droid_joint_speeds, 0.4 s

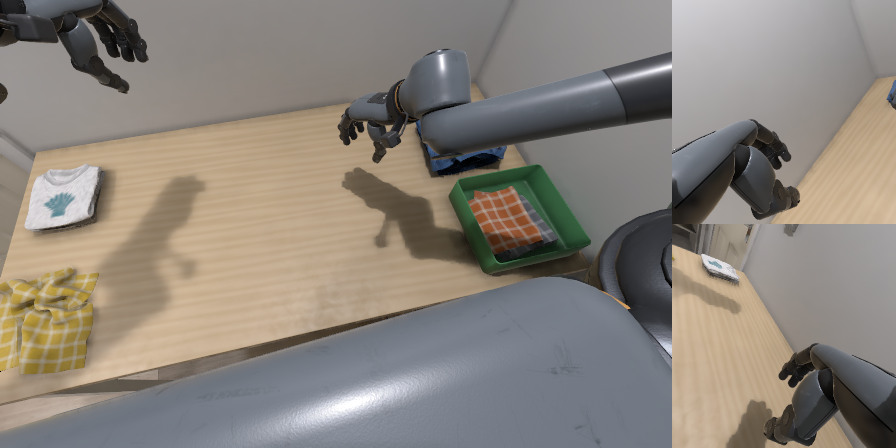R joints 75 89 -101 134 39 -33 59, 501 -179 194, 1 0 -100, 87 50 1, 55, tips 17 11 123, 27 82 125, 6 82 125, -16 83 121. L joints 83 93 -76 134 67 -44 52, 562 160 390, 18 -10 -98, -90 39 -20, 35, tips 16 -20 123, 26 -72 125, 6 -71 124, -15 -73 121. Torso joints 712. Base. Camera 112 -17 667, 44 -12 -89, -26 -96 0

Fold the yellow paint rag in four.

[0.00, 0.00, 0.00, 0.00, 0.00, 0.00, 0.00, 0.42, 0.000, 0.000, 0.000, 0.000, 0.000, 0.000, 0.000, 0.000, 0.000, 0.000, 0.000, 0.000, -0.26, 0.22, -0.10, 0.06, -0.30, -0.10, 0.36, 0.60, 0.000, 0.000, 0.000, 0.000, 0.000, 0.000, 0.000, 0.000, 0.000, 0.000, 0.000, 0.000, 0.000, 0.000, 0.000, 0.000]
